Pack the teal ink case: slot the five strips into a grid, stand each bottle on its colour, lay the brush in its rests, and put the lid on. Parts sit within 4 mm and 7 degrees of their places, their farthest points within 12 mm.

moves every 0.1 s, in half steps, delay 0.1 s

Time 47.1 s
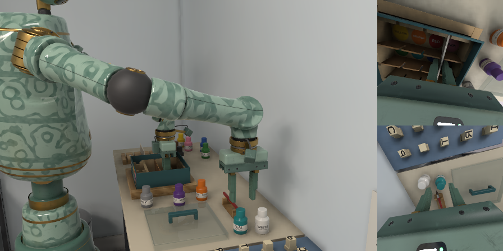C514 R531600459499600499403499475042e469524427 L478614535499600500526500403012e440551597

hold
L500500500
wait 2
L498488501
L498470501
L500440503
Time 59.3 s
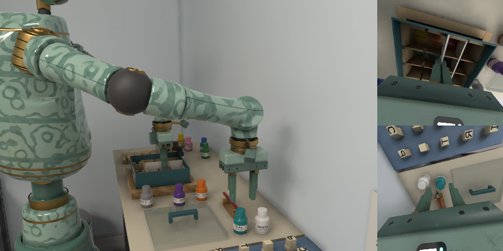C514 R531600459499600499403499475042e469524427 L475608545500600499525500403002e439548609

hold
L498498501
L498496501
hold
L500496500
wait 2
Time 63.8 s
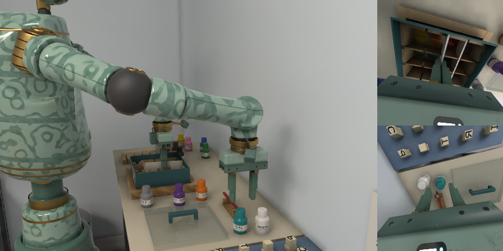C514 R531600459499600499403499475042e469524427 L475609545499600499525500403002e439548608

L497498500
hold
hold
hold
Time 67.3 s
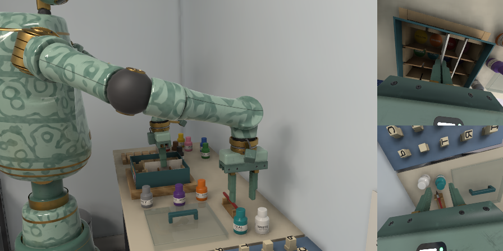C514 R531600459499600499403499475042e469524427 L474608545504600501525500403002e439548609

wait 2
L500498503
hold
L501498502502500499500
hold
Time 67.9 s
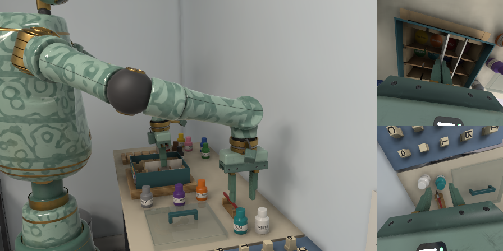C514 R531600459499600499403499475042e469524427 L475608545504600501525500403002e439548609

hold
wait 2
L500502500
L500506500
L499508498
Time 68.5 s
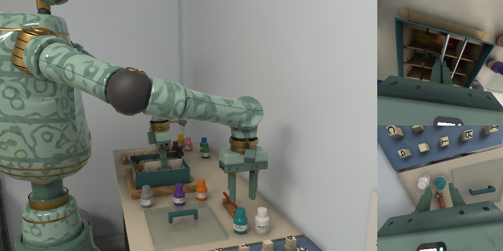C514 R531600459499600499403499475042e469524427 L475608545505600501525500403002e439548609

L497510500
L497512500
L497514500
L497514500
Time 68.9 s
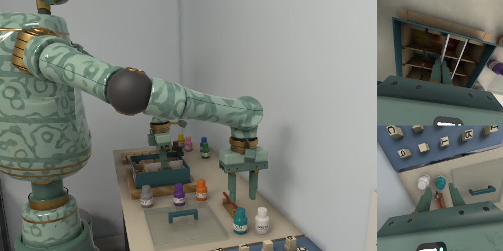C514 R531600459499600499403499475042e469524427 L475610545505600502525500403002e439549609

L497514500
L497512500
L497512500
L497512500
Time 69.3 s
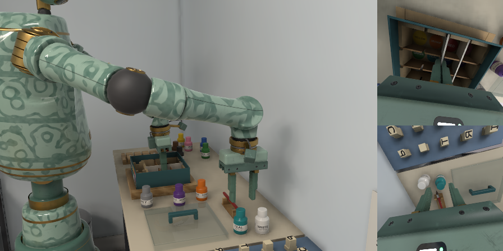C514 R531600459499600499403499475042e469524427 L475612545505600501525500403002e438550608

L498510501
hold
L498504501
hold
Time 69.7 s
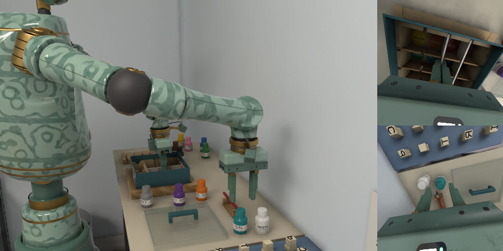C514 R531600459499600499403499475042e469524427 L475614545505600501525500403002e438551608

hold
L497502500500500500510
hold
hold
hold
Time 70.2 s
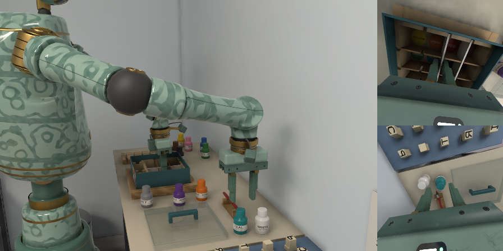C514 R531600459499600499403499475042e469524427 L475614545505600501525500403012e438551608

hold
L500498500
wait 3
L500484500
L500462500
L498430504
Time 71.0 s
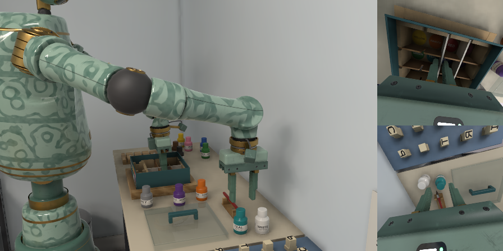C514 R531600459499600499403499475042e469524427 L475610545505600501525500403012e439549609

L497410512500504500500
L493432540500524500500
L489466571501544502508
L485490586501556504500
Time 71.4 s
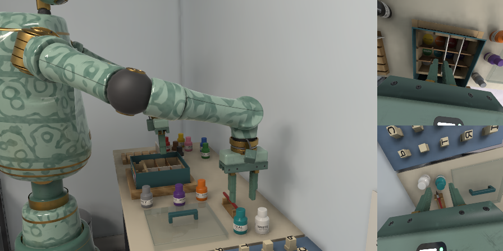C514 R531600459499600499403499475042e469524427 L473596554505600500508500400014e439541619

L484498588501562504500e455506569
L484500585502564503500
L485500586501564502500
L485500586501562502500
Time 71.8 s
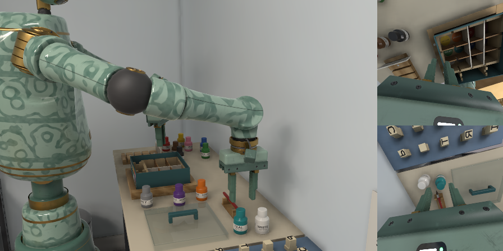C514 R531600459499600499403499475042e469524427 L470596573503600498461500408020e429542634

L485500586501562502500
L484500585502564503500
L486500584504564502500
L487500585501564502500
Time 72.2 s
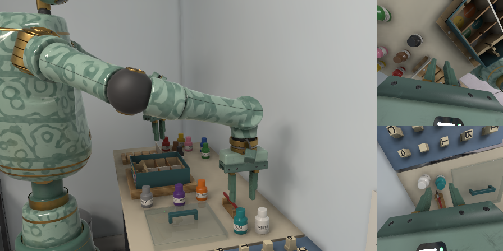C514 R531600459499600499403499475042e469524427 L467596592502600498423500436020e417540646

L486502584501562502500e447496536
L486508584501554502500e447498530
L485516576501544502500
L490524550501526502500
